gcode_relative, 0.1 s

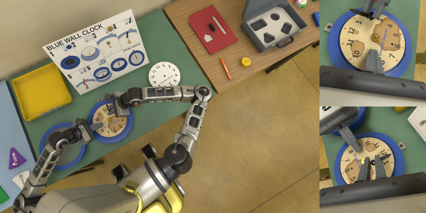R 411 -95 80, 27 66 -71, 93 -38 0, 12. L 391 -14 40, 0 -71 -70, -100 0 0, 0. Base. Camera 112 -181 961, 19 -14 -97, -59 -81 0

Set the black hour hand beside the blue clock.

T1 G91 G1 X12.0 Y-17.1 Z-0.4 A0.0 B0.0 C0.0 S0.2
T2 G91 G1 X0.0 Y-2.0 Z8.7 A1.8 B-0.4 C-0.7 S0.0
